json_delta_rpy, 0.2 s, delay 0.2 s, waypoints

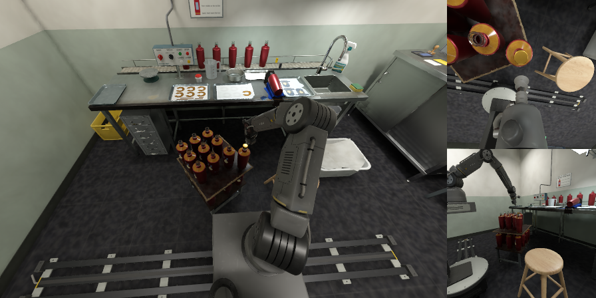R 606 -39 563, 23 -2 -97, 46 -88 13, 40. Base. Camera 15 147 1268, 62 -4 -79, -6 -100 0

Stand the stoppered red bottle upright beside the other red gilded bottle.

{"arm": {"position": {"x": -34.9, "y": 2.1, "z": 35.0}, "rotation": {"roll": -1.0, "pitch": -15.2, "yaw": 0.2}}, "base": {"forward": 0.0, "left": 0.6, "turn_left": 0.0}}
